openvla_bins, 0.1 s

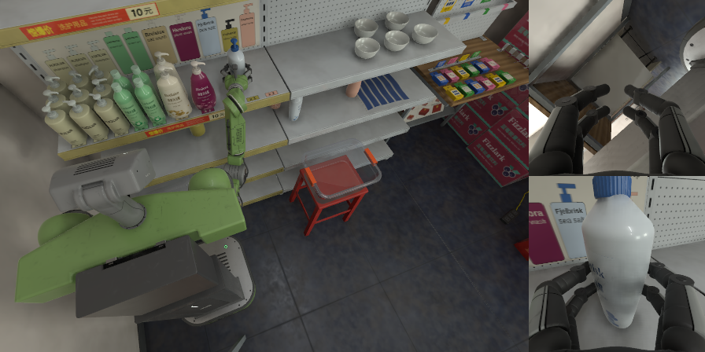R -116 -459 1074, -3 -78 62, 100 -3 1, 59, tips 18 -40 146, 18 36 146, -18 35 146, -18 -37 146. L -511 642 1257, 21 93 -29, 65 9 76, 20, tips 18 18 146, 18 -18 147, -18 -18 147, -18 18 147. Base. Camera 1863, 0 -47 -88

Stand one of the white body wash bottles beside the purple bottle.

128 117 108 128 127 129 90 128 128 128 128 128 128 128 128 128 128 128 128 128 128 128 128 128 128 39 128 128 128 128 128 128 128 128 128 128 128 128 128 128 128
